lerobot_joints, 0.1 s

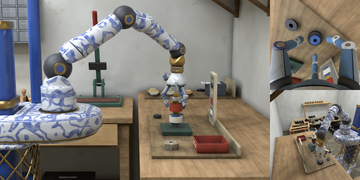R joints -18 49 16 76 -14 57 34, 561 260 78, 0 0 -100, 100 4 0, 71, tips 0 -44 146, 37 22 146, -38 22 146. Torso joints 540. Base. Camera 338 -1628 457, 2 99 -16, 100 -2 0
{"j1.pos": -17.8, "j2.pos": 49.0, "j3.pos": 15.9, "j4.pos": 75.8, "j5.pos": -14.2, "j6.pos": 57.1, "j7.pos": 34.1, "grip.pos": 50, "thumb_x.pos": 0.0, "thumb_y.pos": -43.5, "thumb_z.pos": 146.5, "index_x.pos": 37.4, "index_y.pos": 21.7, "index_z.pos": 146.0, "middle_x.pos": -37.8, "middle_y.pos": 21.6, "middle_z.pos": 146.2, "t1.pos": 540.1, "forward.pos": 0.0, "left.pos": 0.0, "turn_left.pos": 0.0}

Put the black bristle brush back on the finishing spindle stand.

{"j1.pos": -18.1, "j2.pos": 50.9, "j3.pos": 15.4, "j4.pos": 76.6, "j5.pos": -14.6, "j6.pos": 54.4, "j7.pos": 34.4, "grip.pos": 50, "thumb_x.pos": 0.0, "thumb_y.pos": -43.8, "thumb_z.pos": 146.5, "index_x.pos": 37.0, "index_y.pos": 21.1, "index_z.pos": 146.0, "middle_x.pos": -37.6, "middle_y.pos": 21.6, "middle_z.pos": 146.3, "t1.pos": 540.1, "forward.pos": 0.0, "left.pos": -0.1, "turn_left.pos": 0.0}
